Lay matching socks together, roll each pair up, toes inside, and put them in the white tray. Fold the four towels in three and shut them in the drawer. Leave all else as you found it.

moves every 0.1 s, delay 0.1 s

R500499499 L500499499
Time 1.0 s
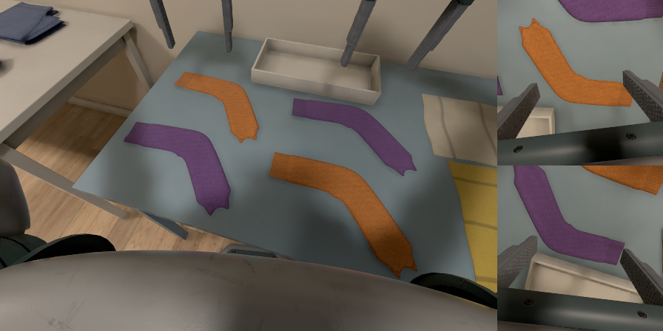C560 R572566351500600500400500510128e638511299 L473567370500600500400500509128e398514333 E506560

E491498
E468491
E435483
E401474
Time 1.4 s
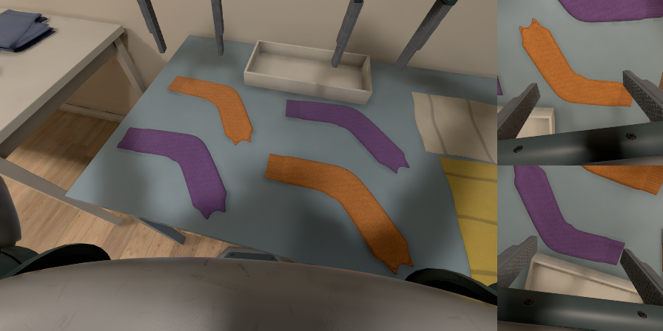C559 R564566355500600500400500503128e633512308 L464568368500600500400500503128e392514326 E502559

E375467
E362463
E363464
E380468
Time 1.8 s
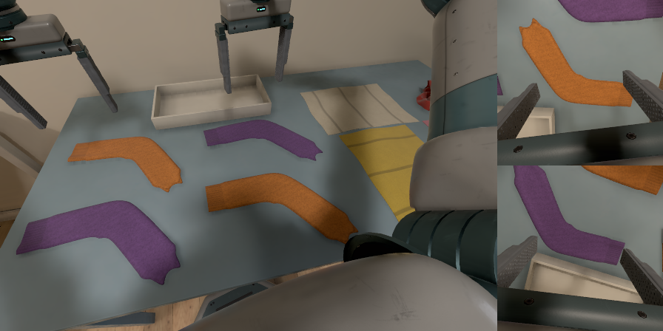C551 R495569367500600500412500453128e579514360 L403570329500600500412500453128e360517257 E473551

E409476
E446485
hold
hold
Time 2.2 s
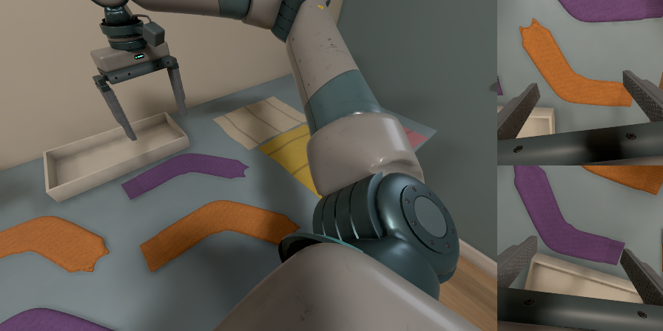C545 R445571353500600500435500424128e525516377 L373572283500600500436500424128e361519200 E451545

hold
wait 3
E502500
E514500
E537499
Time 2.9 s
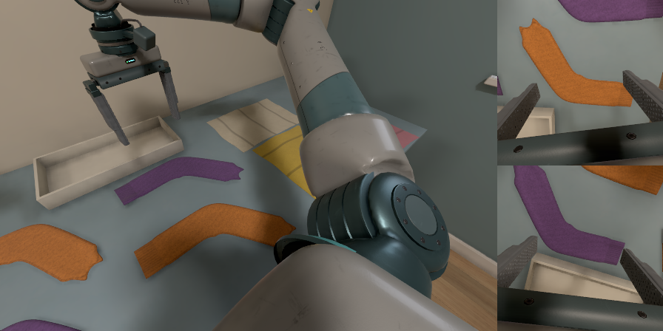C545 R444571352500600500436500423128e524516377 L373572281500600500436500423128e361519198 E450545

E566498
E595498
E622497
E644496
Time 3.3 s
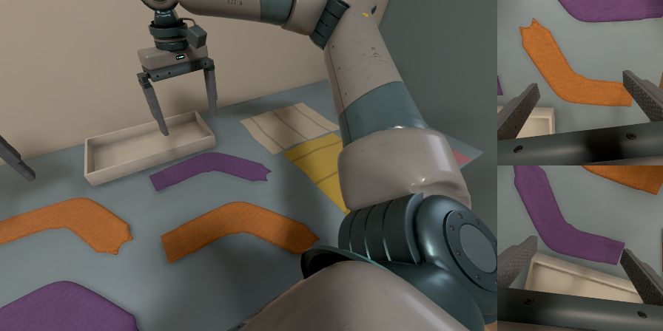C545 R473571362500600500421500439128e556516369 L388572309500600500421500439128e358519231 E463545

E660495
E669495
E671495
E666495
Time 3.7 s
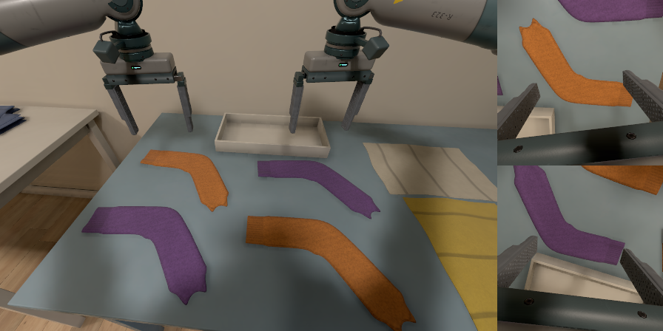C544 R559572354500600500400500499128e630517309 L459573362500600500400500499128e388519318 E500544

E653496
R499499499 L499499499 E634496
E609497
E580498
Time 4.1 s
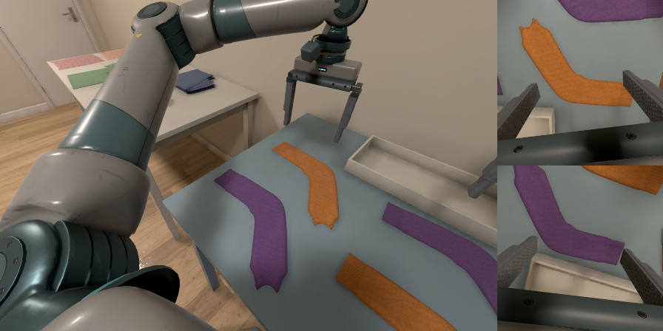C543 R629572283500600500425500567128e651517202 L561573357500600500425500567128e478520371 E542542

E548499
hold
hold
hold
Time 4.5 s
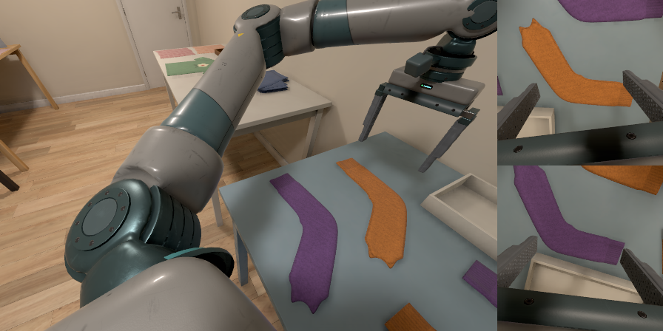C542 R638572255500600500441500581128e642517172 L587573342500600500441500581128e509520374 E554542

hold
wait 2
B499500499
B492501491
B477503475
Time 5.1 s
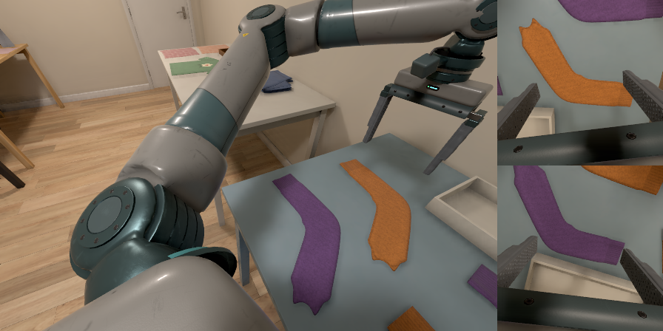C542 R638572254500600500442500581128e642517170 L588574341500600500442500581128e510520373 E555542

B462505459
B454506451
B456505453
B466504464
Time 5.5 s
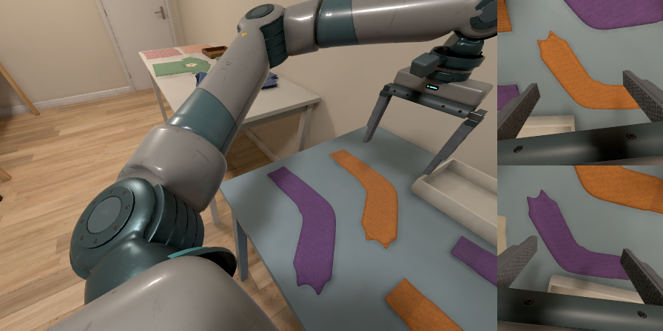C542 R637572254500600500442500581128e641517170 L587573340500600500442500581128e509520373 E555542

B483502481
hold
hold
hold
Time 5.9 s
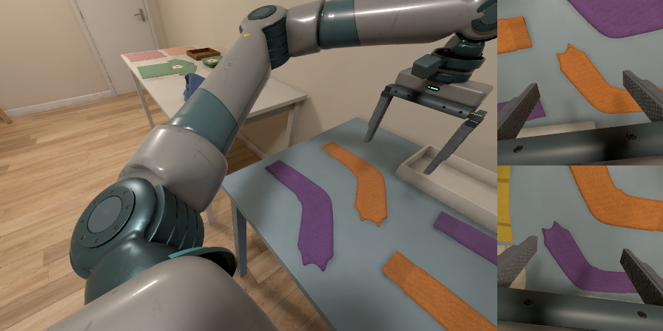C542 R639572255500600500442500581128e643518171 L589573342500600500442500581128e512520374 E555542

hold
hold
hold
hold
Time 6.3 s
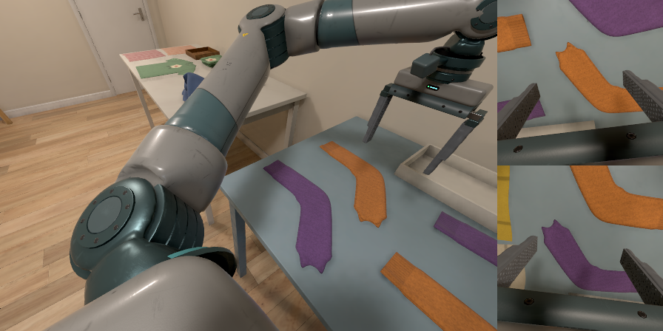C542 R638572254500600500442500581128e642517170 L588573341500600500442500581128e511520374 E555542

hold
hold
hold
hold
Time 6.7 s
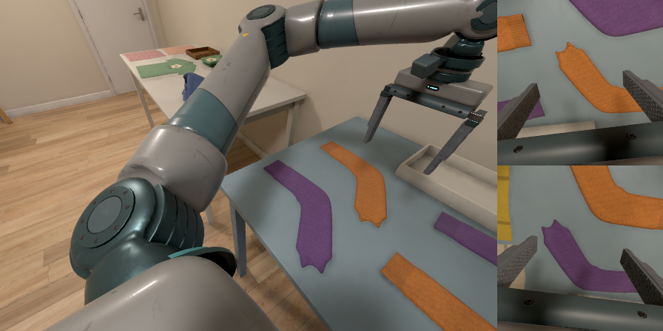C542 R638572254500600500442500581128e642517170 L588574341500600500442500581128e510520373 E555542

R499497499 L499497500
R499493500e501495502 L499493500e502495500
R499487500e501488502 L499487500e502488500
R499480500e501481502 L499480499e502481500
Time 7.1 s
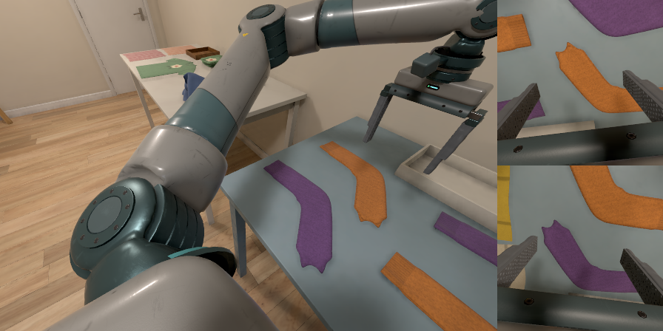C542 R638572254500600500442500581128e642517170 L588573341500600500442500581128e510520373 E555542

R499474499e500476502 L499474499e502476499
R499468499e500473503 L499468499e502474498
R499467500e500473503 L499467500e503473498
R499469500e500474503 L499469500e502474499
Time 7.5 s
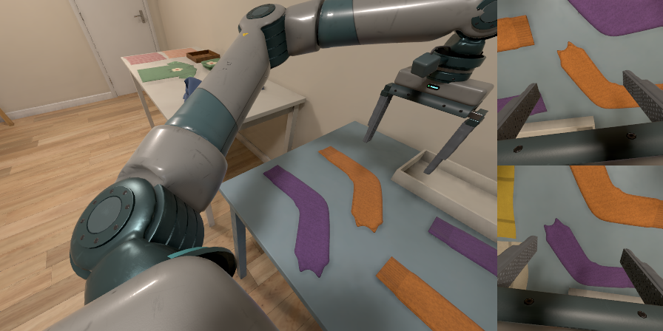C542 R638572254500600500442500581128e642517170 L588573341500600500442500581128e510520373 E555542

R499473500e501475503 L499473500e502476500
R499472500e501474502 L499473499e502475500
R499472500e501473502 L499472499e502474500
R499471499e501473502 L499471499e502472499
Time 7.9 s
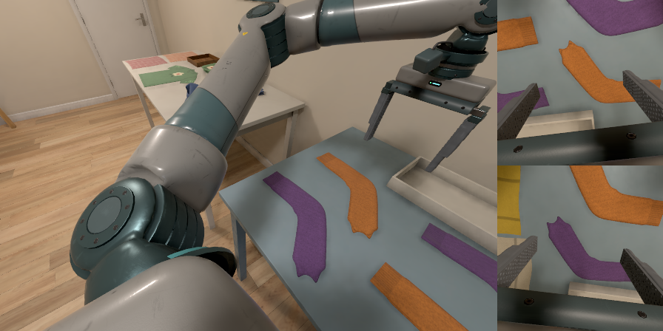C542 R638571254500600500442500581128e641517170 L588572341500600500442500581128e510519373 E555542

R498471499e500473502 L499471499e502473499
R498472499e500475502 L499472500e502474499
R499473500e501476503 L499474500e502476499
R499475500e501476503 L499475500e502477500
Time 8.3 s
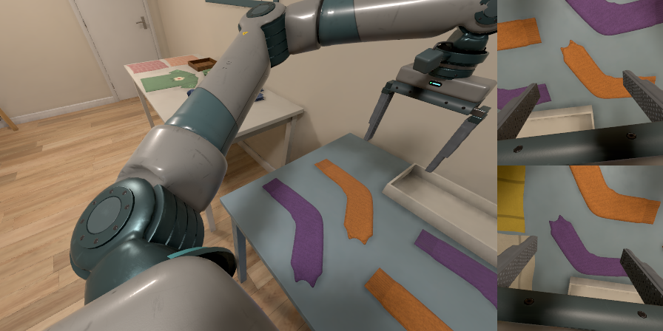C542 R638570254500600500442500581128e641517170 L588572341500600500442500581128e510519373 E555542

R499474500e501475502 L499474499e502476500
R499474499e501475502 L499474499e502476500
R499472499e501474502 L498472499e502475500
R499472499e501474502 L498472499e502474500
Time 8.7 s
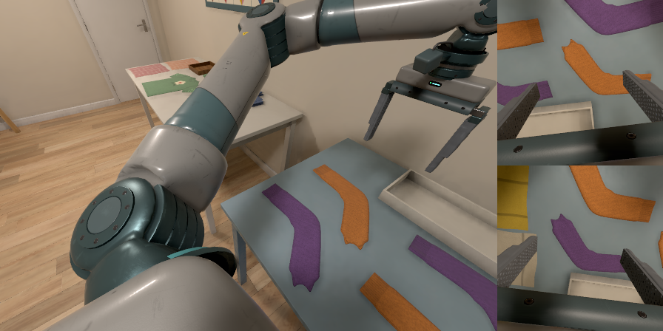C542 R638571254500600500442500581128e641517170 L588572341500600500442500581128e510519373 E555542

R499471500e501473503 L499471500e502473500
R498471500e501472503 L499470500e502472499
R498472500e501473503 L499472500e502473499
R498475499e501475502 L499475499e502475500
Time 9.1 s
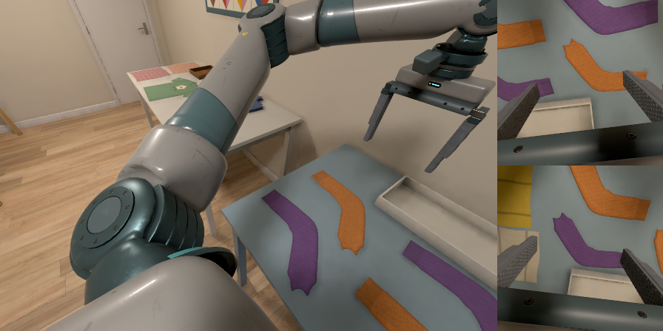C542 R638571254500600500442500581128e641517170 L588572341500600500442500581128e510520373 E555542

R499481499e501479502 L499481499e502480500
R499488499e501487502 L499488499e502488501
hold
hold
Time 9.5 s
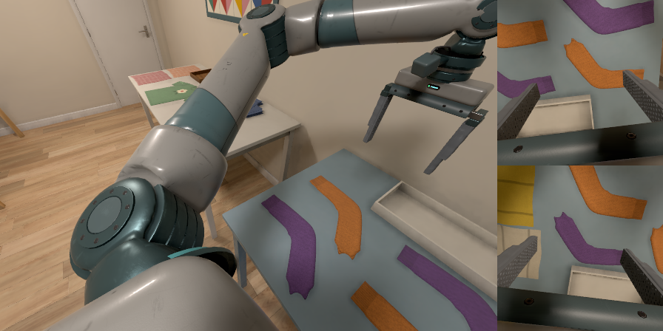C542 R638572254500600500442500581128e642517170 L588574341500600500442500581128e510520373 E555542

hold
L498498500
hold
hold
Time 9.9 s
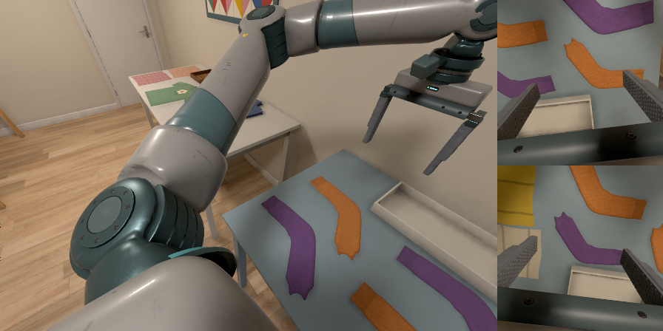C542 R638572254500600500442500581128e641517170 L588574341500600500442500581128e510520373 E555542

E499500
E484505
E455513
E420523
E389532
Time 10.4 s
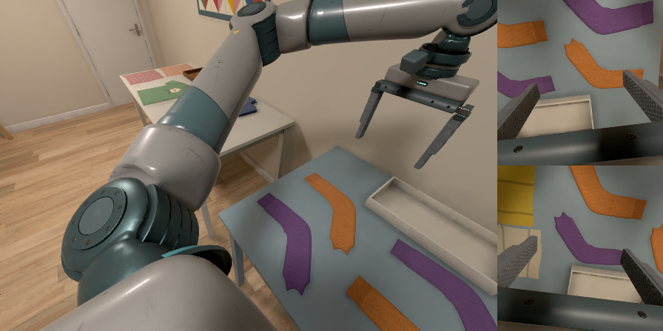C543 R636572262500600500437500578128e645517178 L581573346500600500437500578128e501520374 E552543

E369538
E362540
E370538
E393531
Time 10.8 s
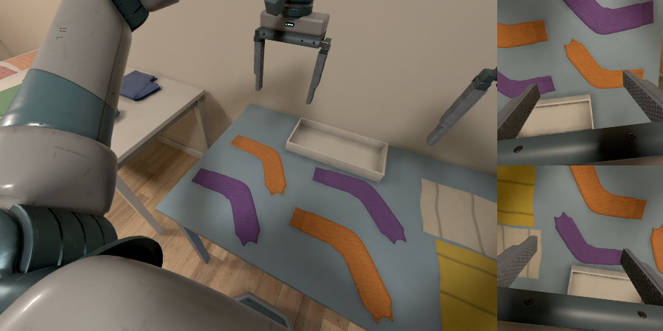C552 R603569324500600500407500538128e651514255 L514570371500600500407500538128e431517357 E523551

E428521
hold
hold
hold
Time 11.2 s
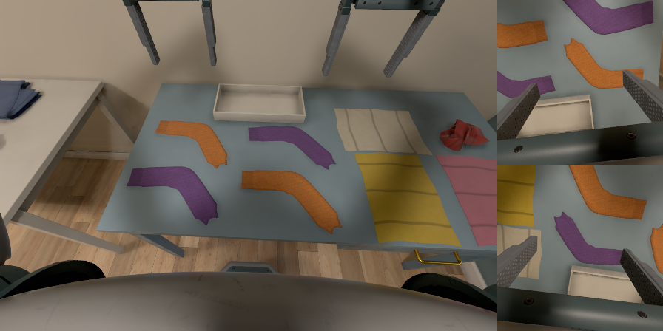C558 R561567356500600500400500501128e632512309 L462568367500600500400500501128e390515323 E501558

hold
hold
hold
R500500499500500500497 L501500499500500500497
R502506501500502500500 L506506502
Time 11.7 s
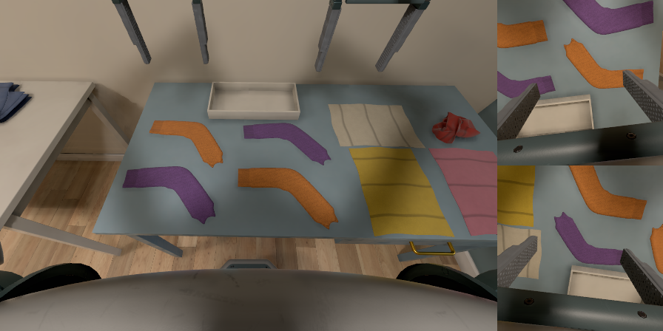C558 R559567357500600500400500499128e630512312 L459568366500600500400500499128e388515321 E500558

R505515503500505500494 L512515506500499500494
R509527506500508500500 L520527511
R513537509500511500493 L527537516500499500493
R514543510500513500500 L532542519
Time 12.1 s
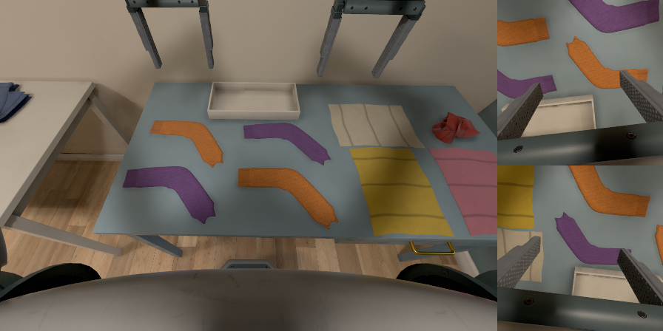C558 R561572359500600500400500505111e631514312 L464574369500600500400500498111e391517324 E500558

R515546510500514500493e508522501 L534544519500498500493
R514546510501515500500e507521501 L534544518
R515545509501515500493e506521501 L533545518501498500493
R514545509501515500500e505523502 L532545518
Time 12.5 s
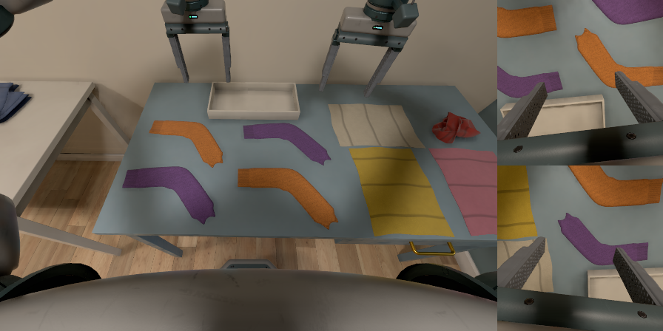C558 R566588362500600499402500522097e634522312 L475589375500600499400500497097e401524331 E500558

R514546510501516500492e503522503 L531546519501498499492
R513547510500516500500e503523503 L531546519501498499500
R512547509500517500490 L530546519501498499490
R511547508501518500500 L529547518501498500500e537526512
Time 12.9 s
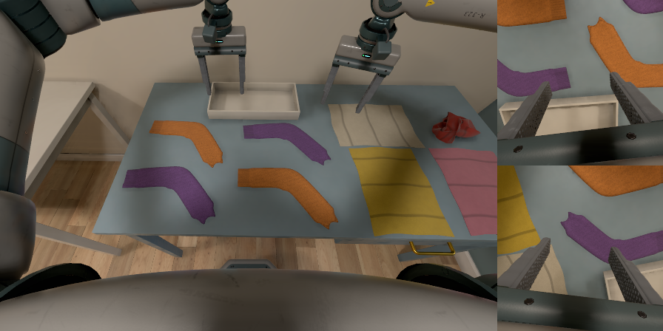C558 R571604366500600499408500539080e636529312 L486604382500600499400500494080e412533337 E500558

R510548506501519500490 L528547518501498500490
R507548504501520500500 L526547517502498500500
R505547503500520500495 L522547516501498500495
R502548502501517499500 L519548515
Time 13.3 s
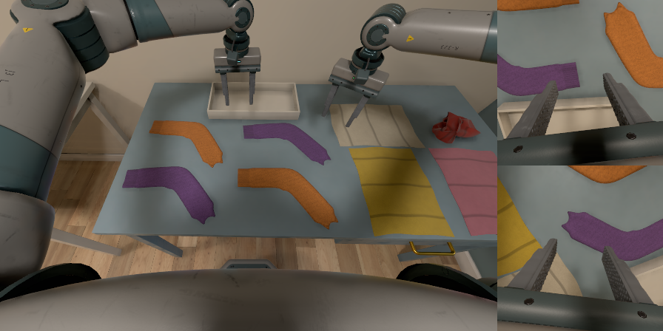C558 R574623369500600499421500561065e637539313 L496623389499600499400499492065e426544341 E500558

R500550501501513499495 L517551516501499499495
R499553499501509500500e494526508 L517553516
R499554498500508500493 L516554516501500500493
R499554498500508500500 L515554515501500500500e540535498
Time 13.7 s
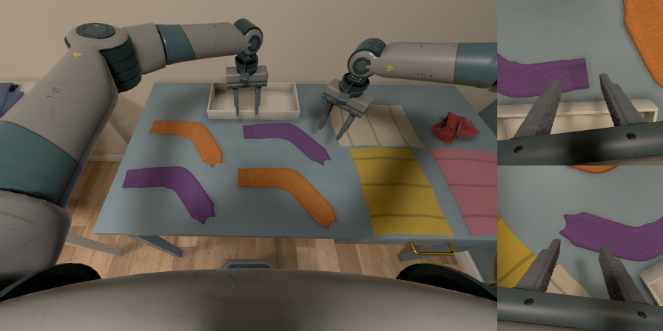C558 R574640369500600500430500571053e635547315 L502640395500600499400500491053e437556342 E500558

R499553498500508500495 L514553514501500500495e540535495
R499546499501508500500 L509546511e533531494
R499535499501507500500 L505536507e526526494
R499521499501505500500 L501522504
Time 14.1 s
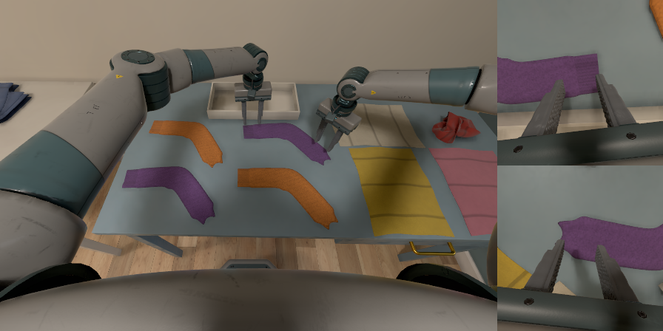C558 R574655369500600499436501577048e633554316 L505655399500600499400499491048e446564341 E500558

hold
hold
hold
hold
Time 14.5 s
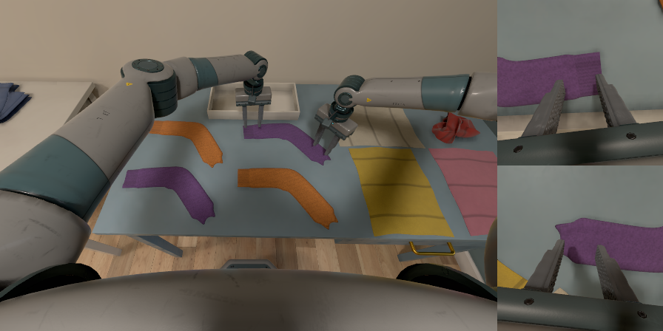C558 R574659369500600500438500579048e632557317 L506660400500600499400500491048e450568340 E500558

hold
L499498498
R498498498 L499497497
L498497497
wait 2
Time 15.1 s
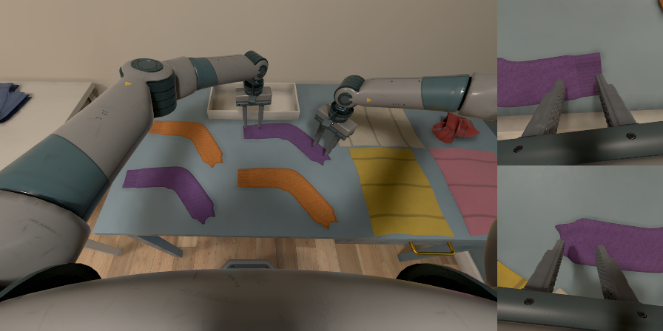C558 R574659369500600500438500579048e632557317 L506659399500600500400500491048e449568340 E500558

hold
hold
R499503499 L499504499
R499508499 L499509499
R498517499 L499517499
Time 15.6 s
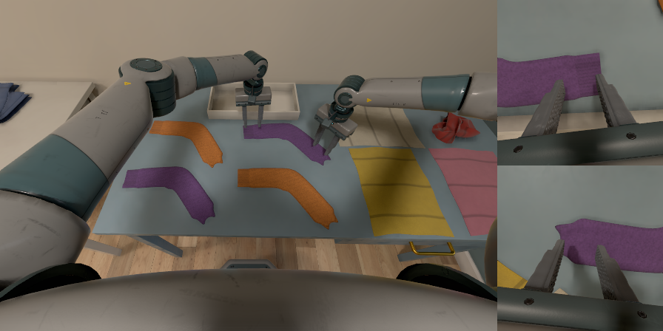C558 R574660369500600500438500579048e632557317 L506660400500600500400500491048e449568340 E500558

R498522499 L499522499501500499500
R498522499 L499522499
R499517499 L499518499
R499510499
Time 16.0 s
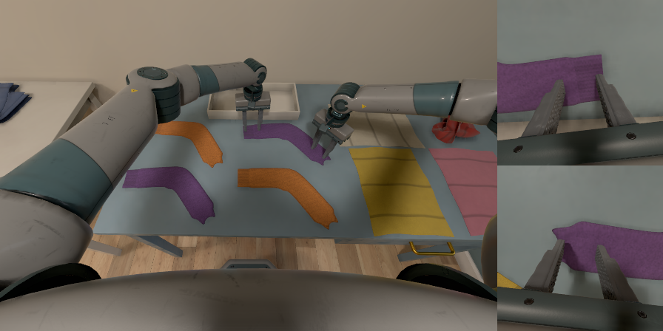C558 R574666369500600500438500579048e631561318 L506666400500600500400500491048e450573339 E500558

L499503499
L499500498
hold
hold
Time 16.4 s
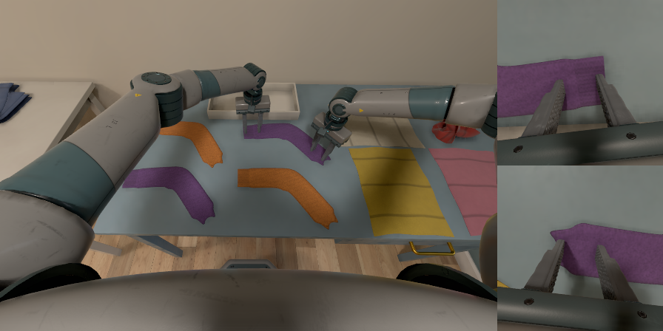C558 R574669369500600500438500579048e630563318 L506669400501600500400501491048e451574338 E500558

hold
R499499499
R499501499 L499501498
R499502499 L499502499
R499503499 L499503499
L499502499
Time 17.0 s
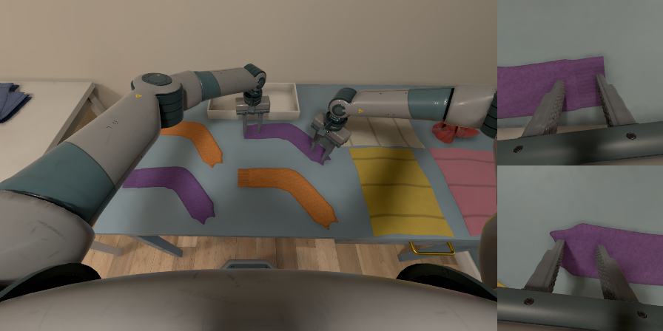C558 R574670369500600500438500579048e630563318 L506670400501600500400501491048e452575338 E500558

hold
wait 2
R499501499 L499500498
R499502499 L499501498
R499503499
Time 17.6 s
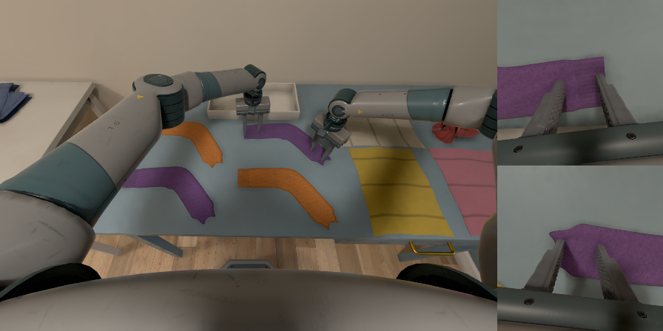C558 R574670369500600500438500579048e630563318 L506670400500600500400500491048e452575338 E500558

L499502498
hold
hold
hold
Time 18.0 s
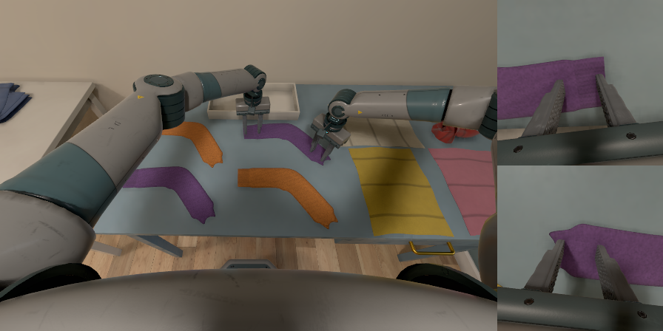C558 R574671369500600500438500579048e630564318 L506670400500600501400500491048e452576338 E500558

R499502499500500500494 L499502499500500500494
R498502500 L500502499
R497502500500500500490 L501502499500500500490
R497502501500500500490 L503502499
R497502502500500500490 L504502499500500499495
